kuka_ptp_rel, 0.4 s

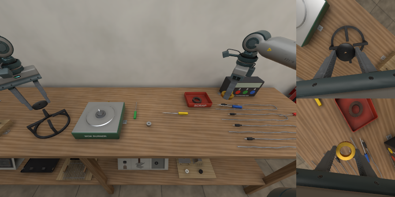R joints 108 77 -98 100 -85 98 -13, 517 -555 151, 0 -1 -100, 58 -82 0, 57. L joints 97 48 -87 84 -87 99 -114, 671 366 160, 0 1 -100, -50 87 1, 58. Torso joints 691. Base. Head -15 40. Camera 138 -23 546, 74 -19 -65, -25 -97 0

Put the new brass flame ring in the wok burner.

R: PTP_REL {A1 -1.90, A2 -7.65, A3 1.54, A4 6.47, A5 1.88, A6 -1.98, A7 3.78}
R: GRIP(46.6)
L: PTP_REL {A1 0.01, A2 0.03, A3 0.01, A4 0.05, A5 0.01, A6 0.00, A7 0.03}
L: GRIP(48.6)
